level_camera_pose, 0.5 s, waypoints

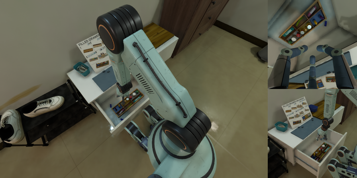R -98 775 362, -17 96 23, -88 -25 40, 30, tips 0 -24 147, 20 11 146, -20 12 146. Base. Camera 1048, 0 89 47, 100 0 0
R476694341483596523412475540030t500500500i500500500m500500500 B500500500

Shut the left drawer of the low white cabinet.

R522693356483597519434475571031
